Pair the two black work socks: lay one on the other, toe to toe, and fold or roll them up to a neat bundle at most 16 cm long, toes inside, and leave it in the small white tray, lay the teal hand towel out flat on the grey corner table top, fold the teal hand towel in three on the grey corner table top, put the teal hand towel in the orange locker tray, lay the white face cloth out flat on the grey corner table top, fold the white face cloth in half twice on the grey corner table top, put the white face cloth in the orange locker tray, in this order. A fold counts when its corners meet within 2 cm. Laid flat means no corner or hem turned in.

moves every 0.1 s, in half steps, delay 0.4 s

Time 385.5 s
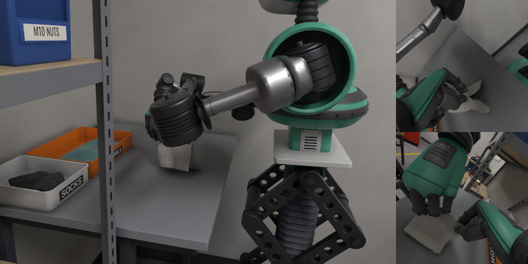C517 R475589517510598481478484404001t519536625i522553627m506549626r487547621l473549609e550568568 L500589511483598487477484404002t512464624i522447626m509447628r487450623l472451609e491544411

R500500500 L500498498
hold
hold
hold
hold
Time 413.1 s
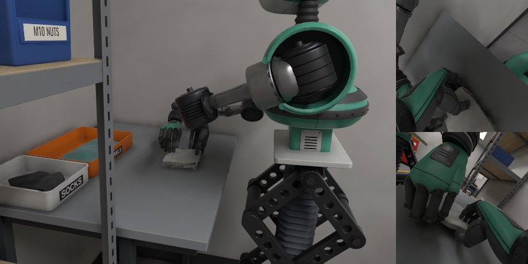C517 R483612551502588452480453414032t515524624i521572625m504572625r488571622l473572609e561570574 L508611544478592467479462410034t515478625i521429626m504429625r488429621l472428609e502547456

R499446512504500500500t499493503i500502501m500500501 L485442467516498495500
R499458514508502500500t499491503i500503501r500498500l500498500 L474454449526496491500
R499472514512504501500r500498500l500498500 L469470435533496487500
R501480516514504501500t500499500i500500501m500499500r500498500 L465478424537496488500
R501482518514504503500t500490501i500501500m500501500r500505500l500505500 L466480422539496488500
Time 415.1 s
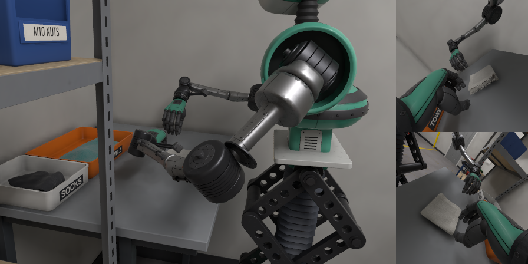C517 R485596563496598479475478406032t515524624i521571625m504570625r488571622l472573609e570562585 L473601508507580560488560421032t515477624i521429626m505429625r488429621l472427609e512565393

L502502500
hold
hold
L499496514486500501500
L499492528472500503500e464466494
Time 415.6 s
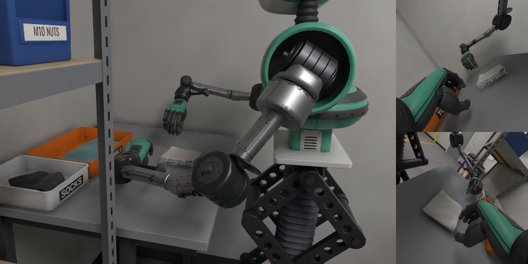C517 R486596564495598483475482405032t515524624i521571625m504570625r488571622l472573609e572562585 L464605504509567574492574434032t515477624i521429626m505429625r488429621l472427609e515572400

L498488536464500504500
L498490534464500504500
L498488534464500504500
L498488534464500504500
L498488534464500504500
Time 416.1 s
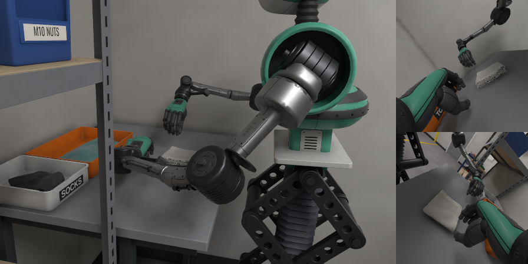C517 R486596564495598483475482405032t515524624i521571625m504570625r488571622l472573609e572562585 L464604507508576565491565425032t515477624i521429626m505429625r488429621l472427609e512569399

L500490536464500504500
L500490536464500504500
L498490536464500504500e460448552
L498490534464498504500e463448558
L499492532468498505500e473454561
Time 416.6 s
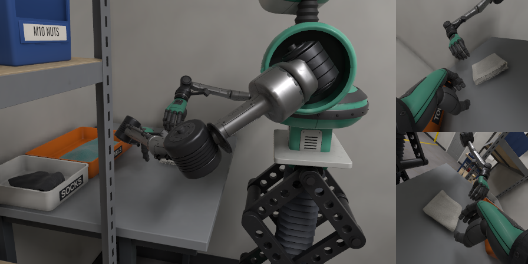C517 R486596564495598483475482405032t515524624i521571625m504570625r488571622l472573609e572562585 L464603516505594535488535407032t515477624i521429626m505429625r488429621l472427609e498554406

L499494522480500503500
L502496508492500502500
hold
L500498498
hold
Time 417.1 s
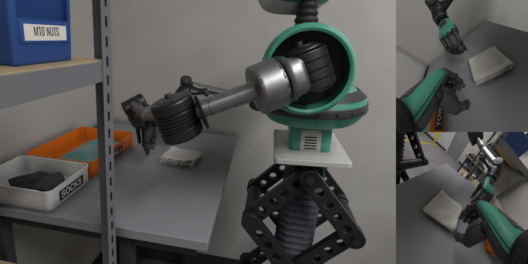C517 R485596564495598483475482405032t515524624i521571625m504570625r488571622l472573609e572562585 L463601522502600508488509401032t515477624i521429626m505429625r488429621l472427609e491545417

hold
hold
L502498500
hold
hold
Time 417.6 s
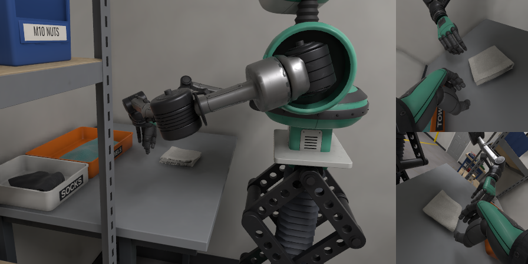C517 R486596564495598483475482405032t515524624i521571625m504570625r488571622l472573609e572562585 L463601523501600507488507401032t515477624i521429626m505429625r488429621l472427609e490543419

hold
R527522473496502500500t500496500i500503500m500504500r500503500l500504500 L508476462502490500500
R550542448494504502500t500492500i500508500m500508500r500508500l500508500 L515454425504480500500
R557552443494504502500 L521444399508474500500
R542546456494502502500 L525452395510474500500
R523540475 L525464391512472501500
R508534490 L525476391514472501500e560476371
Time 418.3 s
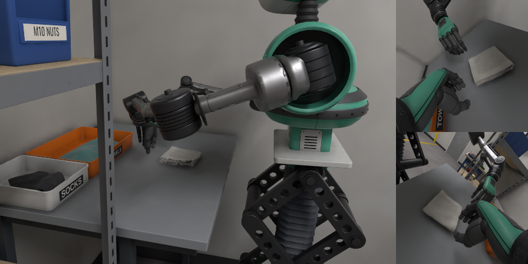C517 R487598563495598482474481405034t515523624i521571625m504571625r488572622l472574609e574562585 L464600521501600507490507401032t515477624i521429626m505429625r488429621l472427609e490543416

R502532498500500500500 L527480389516472503500e574470375
R502530500 L527482395514474503500
R502518500 L519486431508484500500
hold
L500502500500500498500
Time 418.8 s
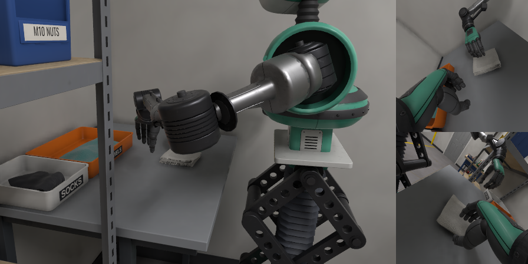C517 R496609553494597478473477406047t515516624i521579625m504578625r488579622l472581609e584566583 L469589495497599517513517402032t515477624i521429626m505429625r488429621l472427609e499537383

Ri500499501 L498502504
Rt501499501
Rt500498501
hold
L498500500
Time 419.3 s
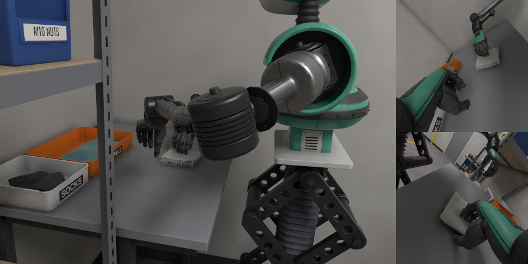C517 R496612553493597478473477406047t514516624i521579625m504578625r488579622l472581609e584568582 L473586481494597523525524406032t515477624i521429626m505429625r488429621l472427609e510533368

hold
Rt500497500 L498500498
hold
Rm501501500
Ri500500499
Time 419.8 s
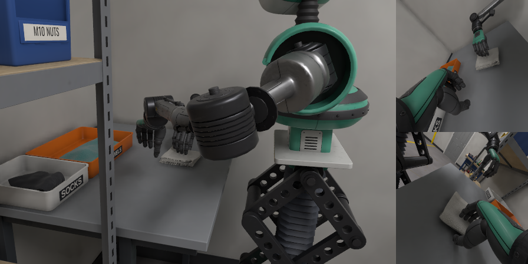C517 R496612553493597479473477406047t515516625i521578626m504578625r488579622l472581609e584567582 L473586480494597523525524406032t515477624i521429626m505429625r488429621l472427609e510533368

R500506498498500500500t500504500i500494499m500496500r500495500l500494500
R500506496496500500500i500495500
R500504494494500502500m500496500r500495500l500495500
R498504494492500502500t500504500i500495500m500496500r500495500l500495500
R498504494492500502500t500504500i500495500m500496500r500495500l500495500
